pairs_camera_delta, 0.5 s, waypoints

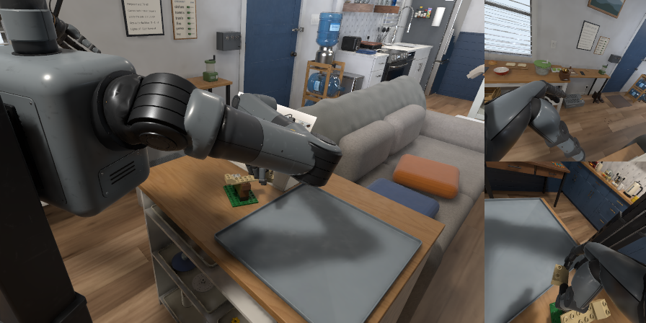R 70 53 908, 16 78 60, -36 61 -70, 15, tips 17 25 108, 26 67 109, 6 45 64, -13 42 57. L -493 -363 930, 55 38 75, 66 34 -66, 96, tips 17 13 122, 29 -106 123, 6 -107 125, -18 -107 121. Base. Camera 617, 4 -87 -48

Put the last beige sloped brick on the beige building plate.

R: position x=-32 y=-21 z=+72 rotation rx=-9.8 ry=-18.7 rz=-19.8 grip=-15 thumb thumb_x=+1 thumb_y=+6 thumb_z=-2 index index_x=+0 index_y=-8 index_z=-3 middle middle_x=+0 middle_y=-1 middle_z=+1 ring ring_x=+0 ring_y=+0 ring_z=+0 | L: position x=-1 y=+1 z=+0 rotation rx=+0.0 ry=+0.1 rz=+0.0 | base forward=+0 left=+0 turn_left=+0.0
